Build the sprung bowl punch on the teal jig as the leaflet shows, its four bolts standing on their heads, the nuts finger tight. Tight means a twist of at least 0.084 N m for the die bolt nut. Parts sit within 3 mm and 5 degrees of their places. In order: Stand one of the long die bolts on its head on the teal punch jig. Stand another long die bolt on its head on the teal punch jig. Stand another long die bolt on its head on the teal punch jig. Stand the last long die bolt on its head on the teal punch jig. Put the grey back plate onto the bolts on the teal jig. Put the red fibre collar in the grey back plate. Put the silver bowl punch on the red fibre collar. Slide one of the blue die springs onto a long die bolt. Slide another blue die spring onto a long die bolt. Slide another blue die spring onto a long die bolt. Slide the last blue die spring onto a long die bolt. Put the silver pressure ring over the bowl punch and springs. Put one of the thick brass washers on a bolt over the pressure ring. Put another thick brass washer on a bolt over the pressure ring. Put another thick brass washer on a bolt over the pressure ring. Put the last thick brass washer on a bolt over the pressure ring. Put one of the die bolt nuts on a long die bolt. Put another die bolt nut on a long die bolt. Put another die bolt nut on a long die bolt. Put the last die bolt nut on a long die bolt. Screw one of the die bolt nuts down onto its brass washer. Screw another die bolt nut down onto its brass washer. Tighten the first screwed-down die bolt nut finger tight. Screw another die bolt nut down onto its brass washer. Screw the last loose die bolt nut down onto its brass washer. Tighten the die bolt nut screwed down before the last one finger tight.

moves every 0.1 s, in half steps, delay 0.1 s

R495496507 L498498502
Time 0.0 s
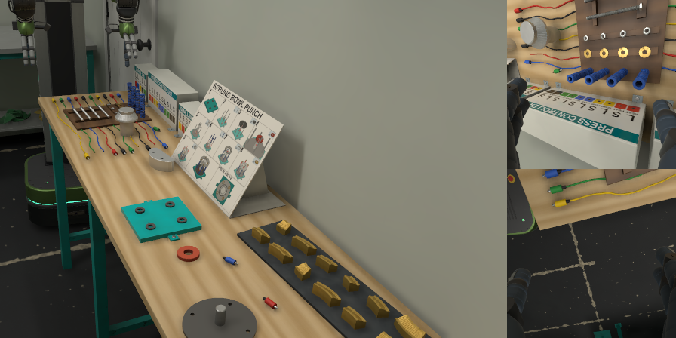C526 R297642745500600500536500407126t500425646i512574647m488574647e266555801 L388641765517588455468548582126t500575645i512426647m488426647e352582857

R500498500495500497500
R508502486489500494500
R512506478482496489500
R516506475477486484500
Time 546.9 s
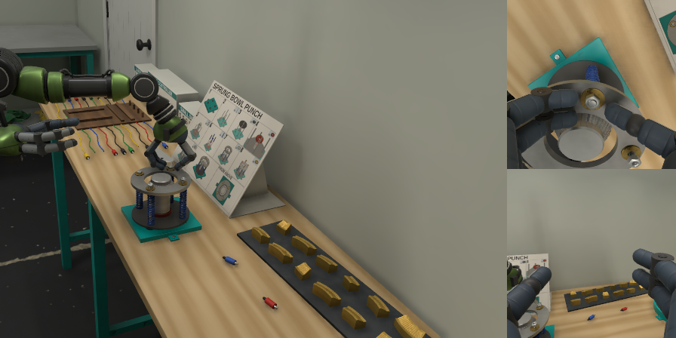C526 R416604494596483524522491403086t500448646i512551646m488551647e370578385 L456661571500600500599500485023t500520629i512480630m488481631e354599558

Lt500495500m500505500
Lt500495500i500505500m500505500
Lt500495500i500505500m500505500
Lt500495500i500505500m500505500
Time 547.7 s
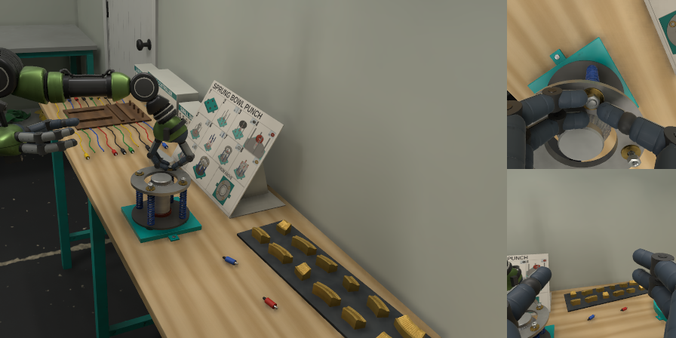C526 R416604494596483524522491403086t500448646i512551646m488551647e370578385 L456661571500600500599500485007t500514630i512487631m488493631e354599558

Lt500491495i500507497m500504497
Lt500486491i500511494m500507494
Lt500489493i500509496m500506497
Li500510495
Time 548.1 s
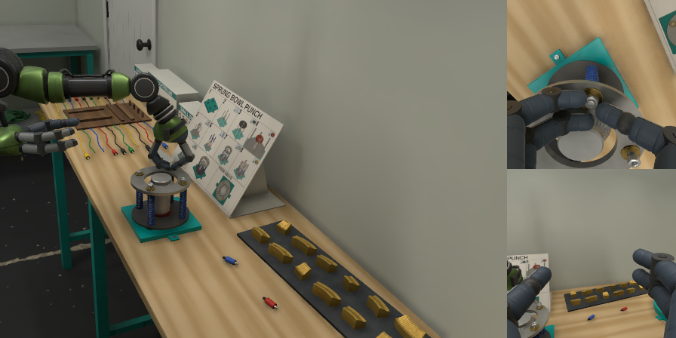C526 R416605494596483524522491403086t500448646i512551646m488551647e370578385 L456661571500600500599500485002t500512629i512487631m488498626e354599558

Lt500489493i500511495
Lt500488492i500512494m500501499
Lt500487491i500513494m500502499
Lt500485490i500514493m500503498
Lt500484488i500515492m500504498
L496496501t500482487i500517491m500504498
Lm500504498
L496494501
hold
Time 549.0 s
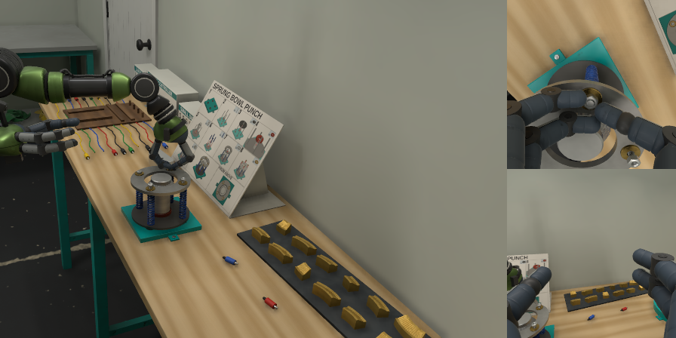C526 R416605494596483524522491403086t500448646i512551646m488551647e370578385 L456661571500600500599500485000t500512629i512487631m488502625e354599558

Lt500485490i500517490m500504498
hold
hold
L494500503500544500500i500519488m500505497
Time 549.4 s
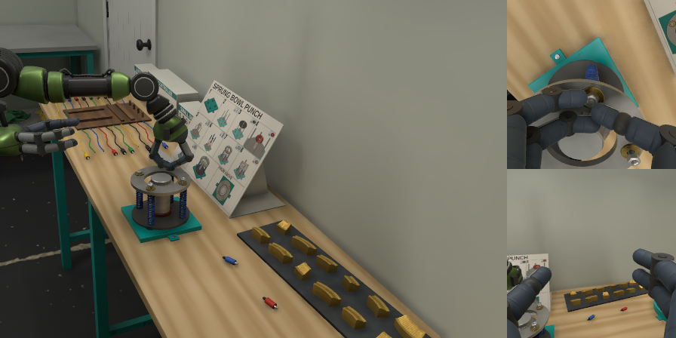C526 R416604494596483524522491403086t500448646i512551646m488551647e370578385 L456661571500600500599500485000t500508628i512487632m488502626e354599558

L493500505500588500500
L491500506500622500500
L493500507500624498500
L495500505498590498500
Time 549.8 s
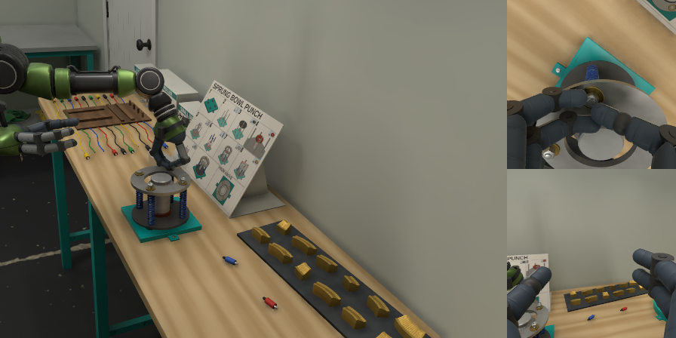C526 R416604494596483524522491403086t500448646i512551646m488551647e370578385 L455661571499600501575501434000t500508628i512488632m488502626e359595562

L497500505498550498500
hold
hold
Lt500486491i500520487
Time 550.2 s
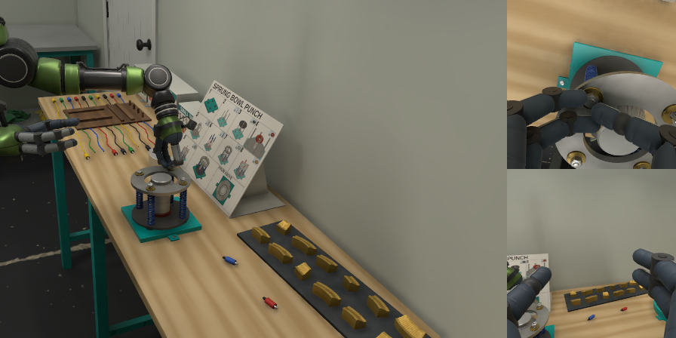C526 R416604494596483524522491403086t500448646i512551646m488551647e370578385 L455661572500600500559500419000t500508628i512487631m488502626e362593564

hold
Lt500493496i500511494m500502498
Lt500500499i500501500m500501500
Lt500502500i500499500m500498500
Lt500503500i500497500m500497500
Lt500504500i500495500m500496500
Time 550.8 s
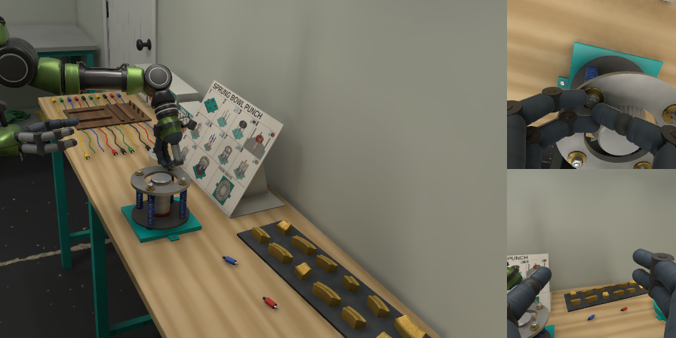C526 R416604494596483524522491403086t500448646i512551646m488551647e369578385 L455661572500600500559500419000t500510627i512487632m488501626e362593564

Lt500509501i500492500m500487502
Lt500513501i500493499m500483503
Lt500510501i500496499m500484503
Lt500504501i500499499m500490503
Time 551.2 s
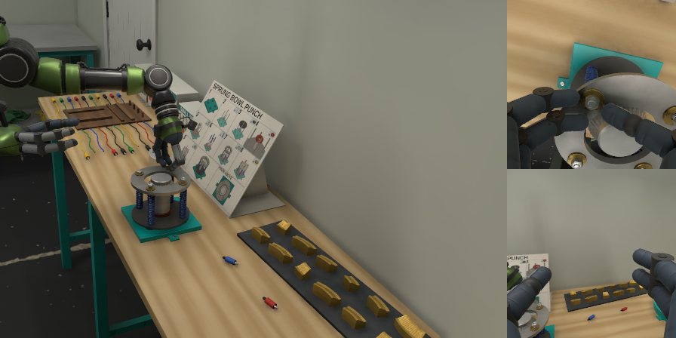C526 R416604494596483524522491403086t500448646i512551646m488551647e370578385 L455661572500600500559500419022t500522628i512479631m488486628e362593564

Lt500499501m500495502
Li500501500
hold
hold
Lm500499500
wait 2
L498498500500490500500
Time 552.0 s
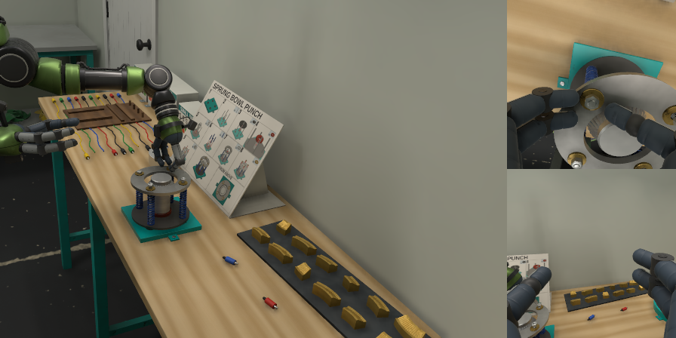C526 R416604494596483524522491403086t500448646i512551646m488551647e370578385 L455661572500600500559500419024t500521629i512480631m488480630e362593564

L498498500500480500500
L498498500500466500500
L498498498500454500500
L500498498500440500500
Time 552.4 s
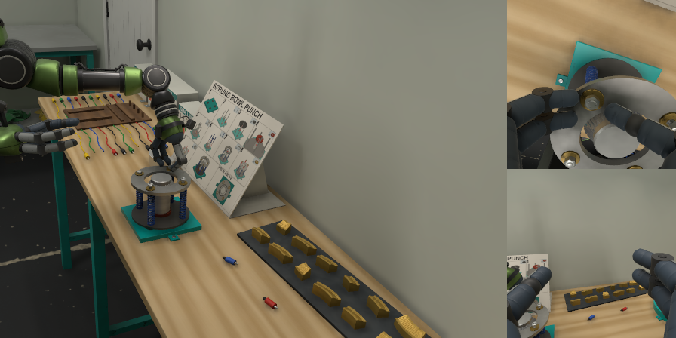C526 R416604494596483524522491403086t500448646i512551646m488551647e370578385 L455661572500600500571500430024t500521629i512480631m488480630e360595563

L500500498500428500500
L502498498500422498500
L500500498502422498500
L502498498502432498500
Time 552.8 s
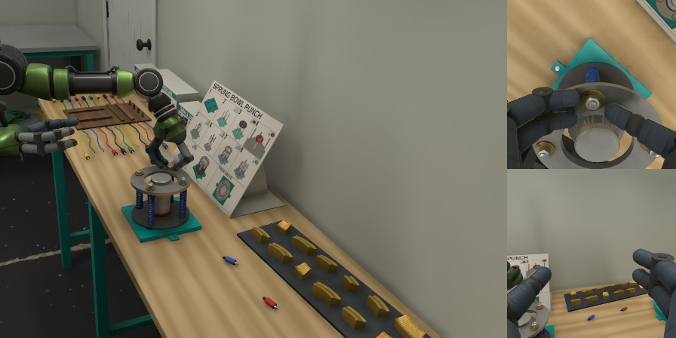C526 R416604494596483524522491403086t500448646i512551646m488551647e370578385 L456661572500600500594500467024t500521629i512480631m488480630e355598559

L500498498500442500500
L500496500500456500500
L498498500500470500500
L498500500500484500500
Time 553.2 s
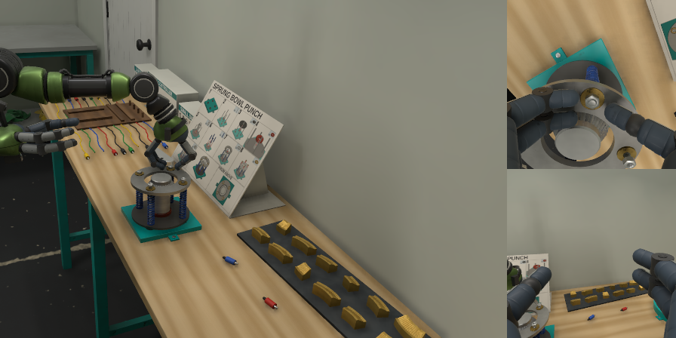C526 R416604494596483524522491403086t500448646i512551646m488551647e369578385 L456661572500600500600500495024t500521629i512480631m488480630e354599557

hold
L498500498500498500500
L498498500
hold
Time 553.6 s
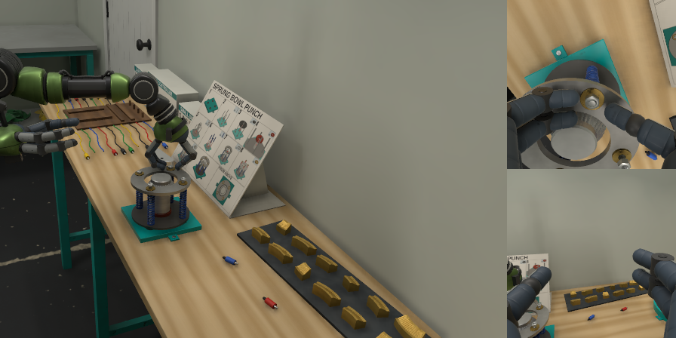C526 R416604494596483524522491403086t500448646i512551646m488551647e370578385 L456661571500600500600500498024t500521629i512480631m488480630e354599557

hold
Lt500495500i500505500m500505500
hold
Lt500495500i500505500
Lt500495500i500505500m500505500
Lt500495500i500505500m500505500
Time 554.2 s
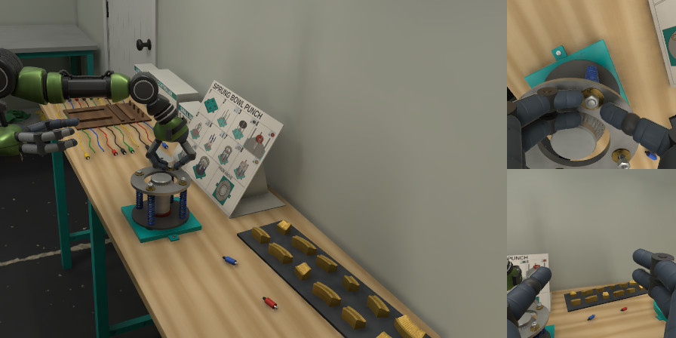C526 R416604494596483524522491403086t500448646i512551646m488551647e370578385 L456661571500600500600500498014t500516629i512485631m488485630e354599557

Lt500495500i500505500m500505500
Lt500500499i500500499m500505500
Lt500500499i500500499m500505500
Lm500505500
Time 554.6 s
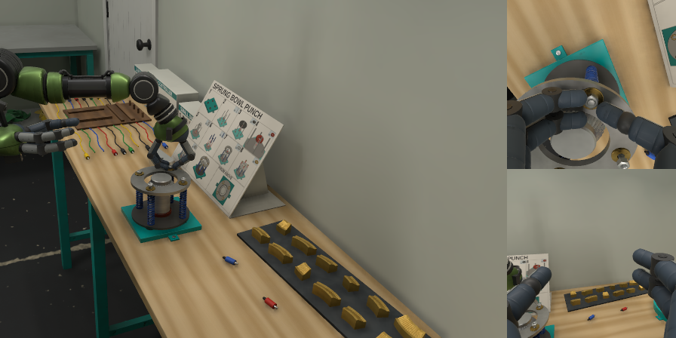C526 R416604494596483524522491403086t500448646i512551646m488551647e370578385 L456661571500600500600500498008t500513630i512487631m488490630e354599557

Lm500505500
Lt500496498i500503499m500501499
hold
Li500504499m500500499
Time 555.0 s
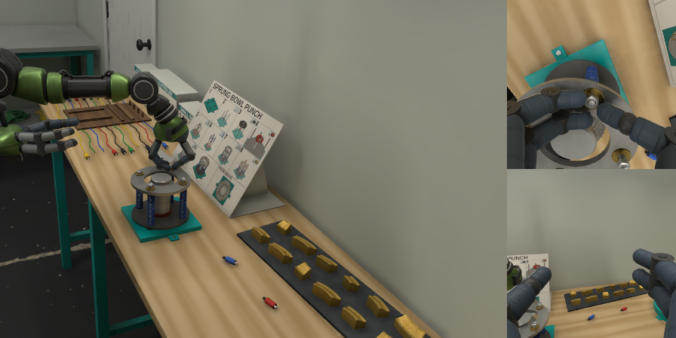C526 R416604494596483524522491403086t500448646i512551646m488551647e370578385 L456661571500600500600500498004t500512629i512487630m488495630e354599557

hold
hold
L494500501500540500500
L492500503500582500500i500503498
L491500506500618500500
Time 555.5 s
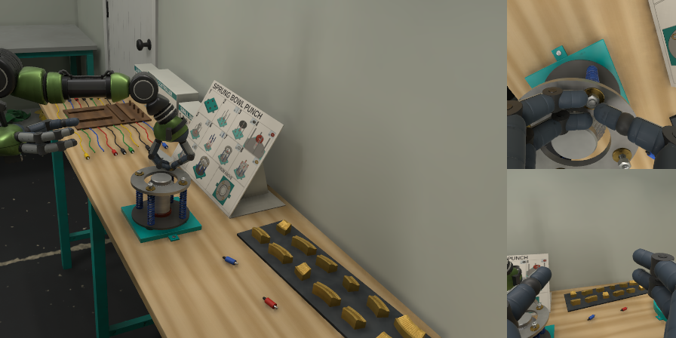C526 R416604494596483524522491403086t500448646i512551646m488551647e369578385 L456661571499600500599501488002t500511628i512488631m488495629e354598558

L493500505498624498500t500498500
L495500505498594498500t500497499
L498498502498552498500t500498500i500502500
hold
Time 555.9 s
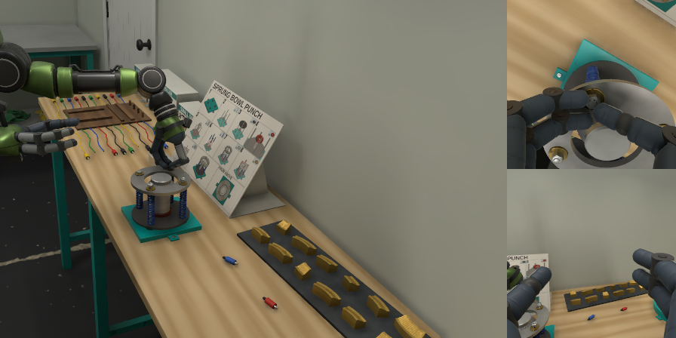C526 R416604494596483524522491403086t500448646i512551646m488551647e369578385 L455661572500600500573500431002t500510628i512488630m488495629e359595562

L496500501
Li500503499
Lm500501500
Li500502499
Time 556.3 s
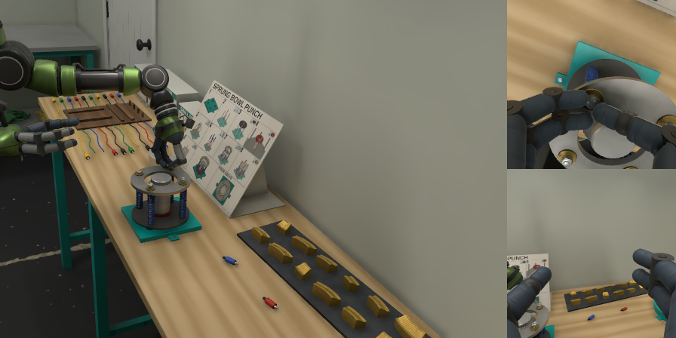C526 R416604494596483524522491403086t500448646i512551646m488551647e370578385 L455661572500600500570500428001t500510628i512488631m488495629e360595563

Lt500499500i500501500m500499500
Lt500501500i500498500m500498500
Lt500503500i500497500m500496500
Lt500505500i500495500m500495500
Lt500508501i500493500m500489501
Lt500511501m500489501
Lt500507501m500491501
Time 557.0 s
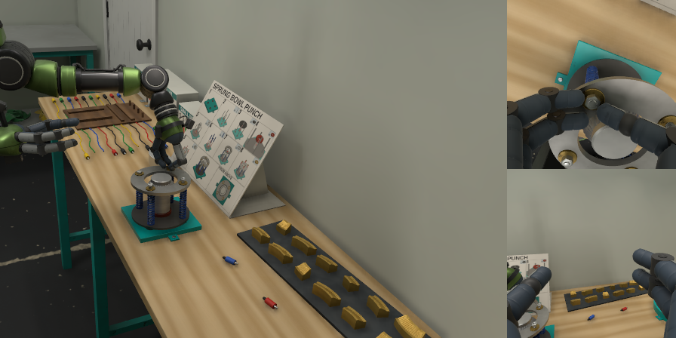C526 R416604494596483524522491403086t500448646i512551646m488551647e370578385 L455661572500600500570500428015t500516629i512483631m488487630e360595563

Lt500503501
hold
L498498500
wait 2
L498498500500492500500
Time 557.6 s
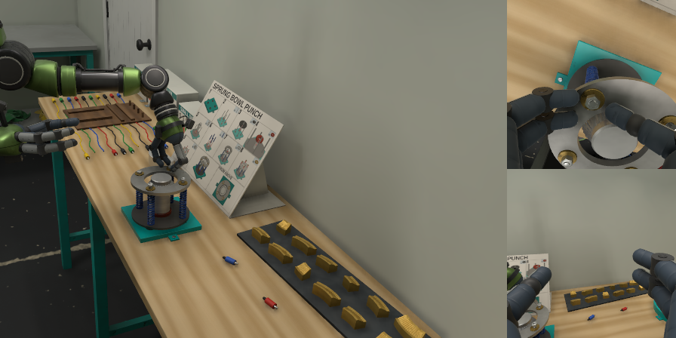C526 R416604494596483524522491403086t500448646i512551646m488551647e370578385 L455661572500600500570500428024t500521630i512480631m488480631e360595563

L498498500500484500500
L498498500500472500500
L500498500500462500500
L500498498500448498500
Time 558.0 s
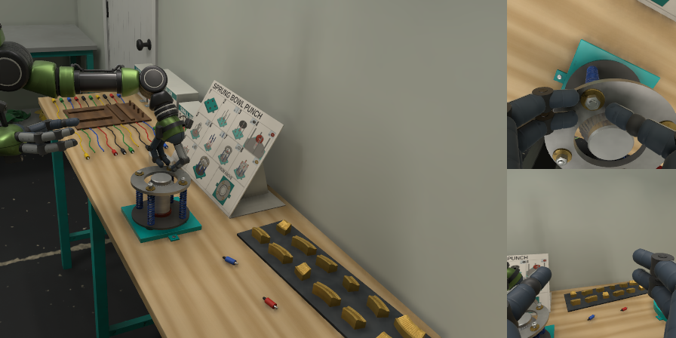C526 R416604494596483524522491403086t500448646i512551646m488551647e370578385 L455661572500600500579500439024t500521630i512480631m488480631e358596562

L500498498500438498500
L500500498500434498500
L502498498500434500500
L500500498500442500500
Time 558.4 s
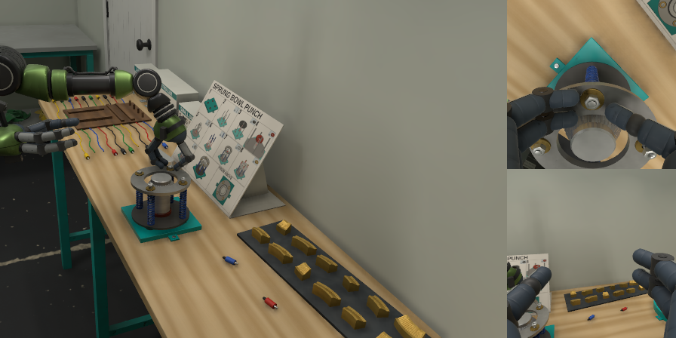C526 R416604494596483524522491403086t500448646i512551646m488551647e370578385 L456661572500600500596500471024t500521630i512480631m488480631e354598559

L500498500502452500500
L500498500502464500500
L498498500500474500500
hold
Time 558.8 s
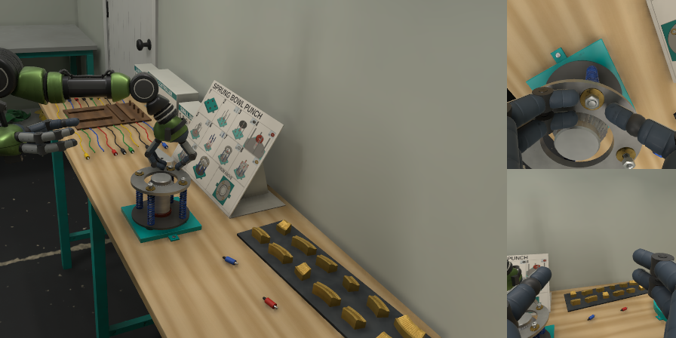C526 R416604494596483524522491403086t500448646i512551646m488551647e370578385 L456661571500600500600500496024t500521630i512480631m488480631e354599557

hold
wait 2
Lt500495500i500505500m500505500
hold
Lt500495500i500505500m500505500
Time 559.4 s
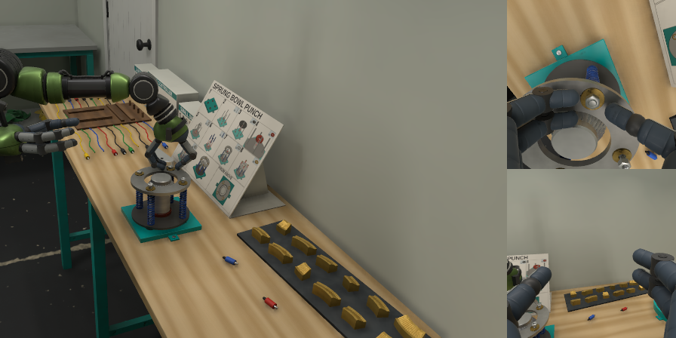C526 R416604494596483524522491403086t500448646i512551646m488551647e370578385 L456661571500600500600500498020t500519630i512482631m488482631e353599557

Lt500495500i500505500m500505500
Lt500495500i500505500m500505500
Lt500495500i500505500m500505500
Lt500500499i500501500m500505500
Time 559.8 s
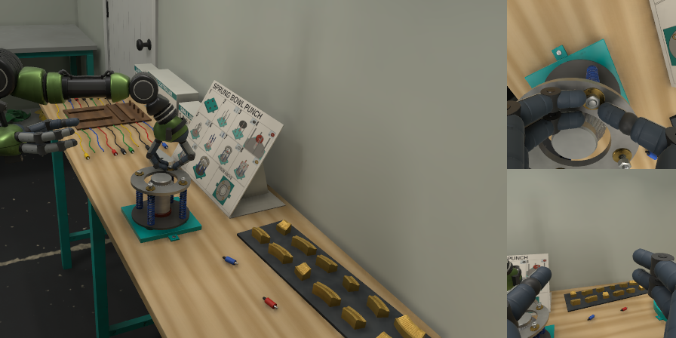C526 R416604494596483524522491403086t500448646i512551646m488551647e370578385 L456661571500600500600500498009t500514630i512487631m488488631e353599557

Lt500500499m500505500
Lm500505500
Lt500495498i500504498m500502499
Lt500488493i500509495m500505495
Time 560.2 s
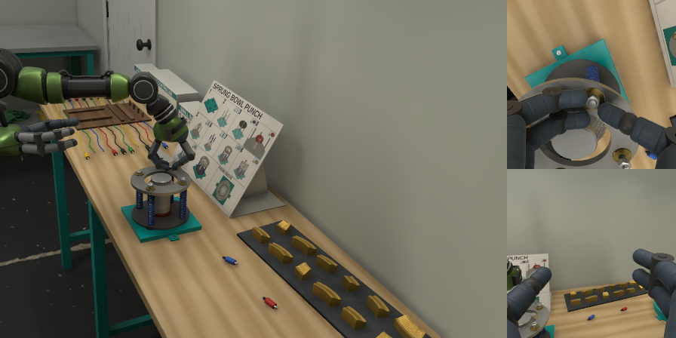C526 R416604494596483524522491403086t500448646i512551646m488551647e370578385 L456661571500600500600500498007t500515630i512488631m488494631e353599557

Lt500483488i500513492m500509492
Lt500482486i500515491m500510493
Lt500487491i500516490m500507496
Li500517490m500505498
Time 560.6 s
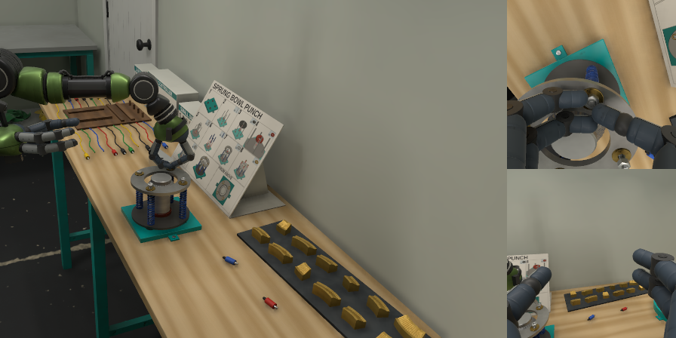C526 R416604494596483524522491403086t500448646i512551646m488551647e370578385 L456661571500600500600500498000t500509627i512488631m488501625e354599557

hold
hold
L494500501500532500500t500486492
L492500501500566500500
L492500503500594500500
